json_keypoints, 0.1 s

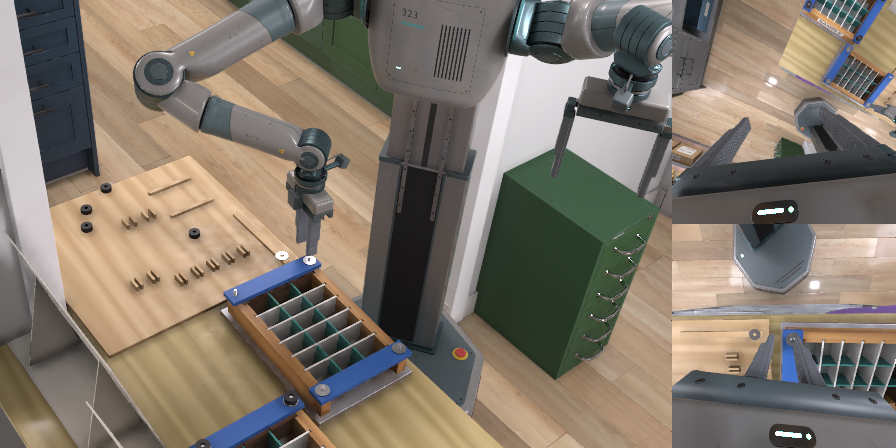R 374 -178 970, -1 0 -100, 69 72 0, 36. L 576 360 1454, 0 0 -100, 0 -100 0, 128. Base. Camera 1837 225 2320, -74 -17 -65, -28 96 7
{"right": {"points": [375.0, -178.2, 1090.1, 354.8, -197.8, 970.2, 393.3, -157.8, 970.0]}, "left": {"points": [576.2, 360.1, 1573.6, 575.9, 285.8, 1453.8, 575.9, 433.8, 1453.5]}, "base": [0.0, 0.0, 0.000]}

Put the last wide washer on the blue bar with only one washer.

{"right": {"points": [361.6, -204.7, 1093.5, 335.3, -214.9, 973.6, 386.4, -193.1, 973.4]}, "left": {"points": [576.3, 359.5, 1573.8, 576.0, 285.3, 1453.9, 575.9, 433.3, 1453.6]}, "base": [0.0, -0.1, 0.000]}
